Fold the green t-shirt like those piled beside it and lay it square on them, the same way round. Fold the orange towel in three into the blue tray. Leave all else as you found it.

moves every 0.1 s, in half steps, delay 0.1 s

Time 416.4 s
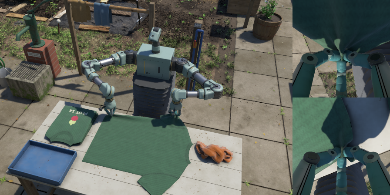C543 R437875609500600500474500597003t500492646i509506646m493505646e393804662 L561875611504599516402508480002t500511642i508496642m493496641e628814609

R507496559 L507496551515500497500
R509498557 L507496551515500497500
R509496555 L507498549514500495500
R507496551 L505498545512500496500
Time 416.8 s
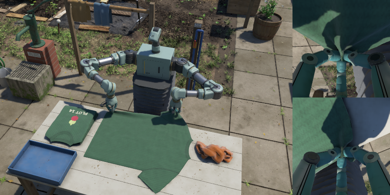C543 R439875619500600500474500597003t500492646i509506646m493505646e389804668 L562875620507597525403512481002t500511642i508496642m493496641e628816609

R506496547 L506498543512500496500
R506496543 L505496538510500497500
R504498537 L506496533509500499500
R505498531 L504498527507500500500
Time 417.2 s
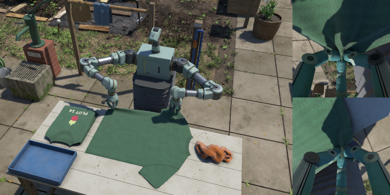C543 R440875626500600500474500597003t500492646i509506646m493505646e387804671 L563875626509595530403515482002t500511642i508496642m493496641e628817609

R502498523 L502498520506500498500
R503498518 L500498514504500499500
L501498509
hold
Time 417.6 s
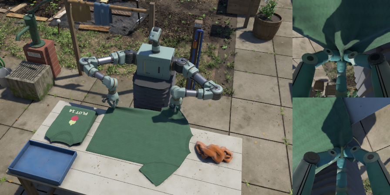C543 R440875629500600500474500597003t500492646i509506646m493505646e386804673 L563874629509594533403516482002t500511642i508496642m493496641e628817609

hold
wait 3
R501496502 L500494503
R501496502501500502500 L500488503
R501494502 L500478503
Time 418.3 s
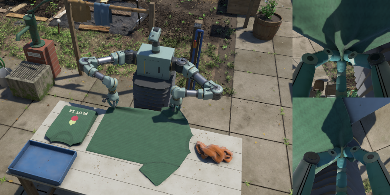C543 R440875629500600500474500597003t500492646i509506646m493505646e386805673 L563874629509594533403516482002t500511642i508496642m493496641e628818609

R500492500503500500500 L500470500
R500490500504500499500 L500460497
R499488498506500498500 L499452491
R499486498506500498500 L496442488
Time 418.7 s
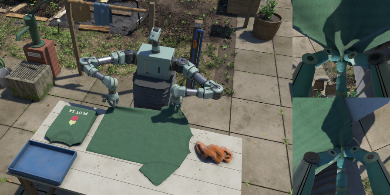C543 R440874629500600502474498597003t500492646i509506646m493505646e387804672 L563870629509594533403516482002t500511642i508496642m493496641e628814609

R498484497506500498500 L493436480502500499500
R498484494506500498500 L492430471
R497482490509500499500 L491426463
R497482485509500499500 L487424450502502499500
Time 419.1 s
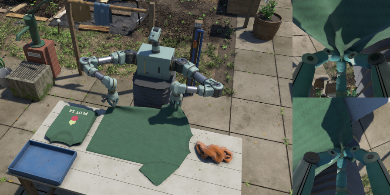C543 R440872628501600506474495596003t500492646i509506646m493505646e388802671 L562859625509594534403516482002t500511642i508496642m493496641e626808608

R496482483510500497500 L483424438
R496484481510500497500 L480428423503500500500i472516475
R494484477510500497500 L478432413503500500500
R493486473510500497500 L476440400m528515475
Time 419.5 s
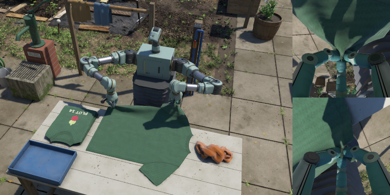C543 R439869626503599511474490596003t500492646i509506646m493505646e389801669 L560849616510593535403516483002t500511642i508496642m493496641e623801606

R492488471510500497500 L474448391502500499500
R492490469512500496500 L471460383
R492492469512500496500 L469472377502500499500
R493494466512500496500 L467488374
